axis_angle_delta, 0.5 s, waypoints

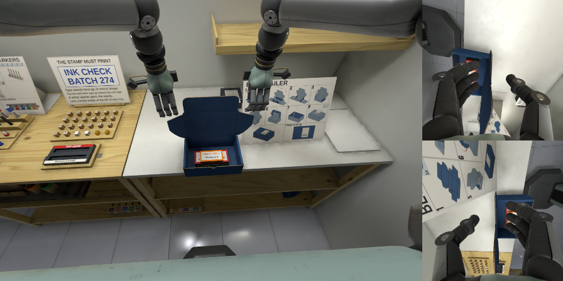R 631 -188 267, 5 4 -100, -100 -5 -5, 49, tips 0 -34 144, 23 33 146, 0 33 147, -23 33 146. L 616 124 272, 6 -3 -100, 99 15 5, 49, tips 0 34 145, 23 -33 146, 0 -33 146, -23 -33 146. Base. Head -3 52. Camera 132 -4 676, 62 -3 -79, -5 -100 0

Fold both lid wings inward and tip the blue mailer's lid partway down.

right position: -0.2 0.0 -5.4; rotation: -0.59 0.39 -0.71 0.4; gripper: 3.6; thumb: 0.0 0.6 0.0; index: 0.0 -0.8 0.0; middle: 0.0 -0.8 0.0; ring: 0.0 -0.7 0.0
left position: -0.2 0.0 -5.6; rotation: -0.85 0.24 -0.47 0.2; gripper: 3.7; thumb: 0.0 -0.6 0.0; index: 0.0 0.8 0.0; middle: 0.0 0.8 0.0; ring: 0.0 0.7 0.0
base: 0.0 -0.1 0.0
head: -0.1 0.0
